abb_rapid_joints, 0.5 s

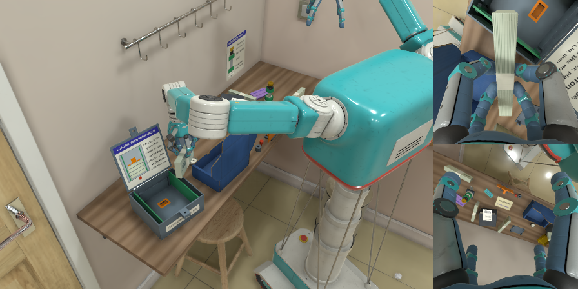R joints 125 31 -54 81 127 -115 4, 290 -10 534, 0 0 -100, 0 100 0, 126, tips 0 -73 123, 72 0 123, 0 72 123, -72 0 123. L joints 96 101 -112 106 -76 80 105, 333 527 182, -19 4 -98, 4 100 3, 25, tips 0 19 122, 20 0 122, 0 -20 123, -19 0 123. Torso joints 525. Base. Camera -472 944 1011, 62 -42 -66, -57 -82 0
T_ROB_R: MoveAbsJ [125.3,30.8,-53.7,81.0,126.8,-115.2,3.6], vmax, fine, tool0;
T_ROB_R: g_MoveTo 126.1;
T_ROB_R: Set_thumb [0.0,-72.5,123.2];
T_ROB_R: Set_index [72.4,0.0,123.3];
T_ROB_R: Set_middle [0.0,72.4,123.3];
T_ROB_R: Set_ring [-72.4,0.0,123.3];
T_ROB_L: MoveAbsJ [96.5,100.9,-111.9,105.6,-75.7,79.7,104.5], vmax, fine, tool0;
T_ROB_L: g_MoveTo 25.2;
T_ROB_L: Set_thumb [0.0,18.6,122.1];
T_ROB_L: Set_index [20.2,0.0,122.2];
T_ROB_L: Set_middle [0.0,-20.0,122.7];
T_ROB_L: Set_ring [-19.3,0.0,122.8];
Set_torso [524.9];
Set_base [0.0,0.0,0.0];

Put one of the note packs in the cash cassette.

T_ROB_R: MoveAbsJ [125.2,30.9,-53.7,81.1,126.8,-115.2,3.6], vmax, fine, tool0;
T_ROB_L: MoveAbsJ [92.4,110.6,-111.2,99.4,-77.9,85.0,62.1], vmax, fine, tool0;
T_ROB_L: g_MoveTo 10.6;
T_ROB_L: Set_thumb [0.0,-7.7,104.7];
T_ROB_L: Set_index [-15.8,-2.0,95.3];
T_ROB_L: Set_middle [0.0,18.4,93.3];
T_ROB_L: Set_ring [18.7,-2.0,92.8];
